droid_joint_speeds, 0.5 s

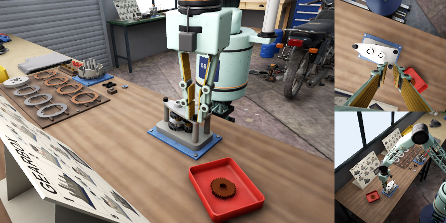R joints -27 39 110 0 31 -165, 670 330 949, 0 0 -100, -20 98 0, 22. Torso joints 159. Base. Camera 1080 636 1245, -61 -61 -50, -69 72 -3

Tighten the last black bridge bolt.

[0.00, 0.00, 0.00, 0.00, 0.00, 0.00, 1.00, 0.000, 0.000, 0.000, 0.000]
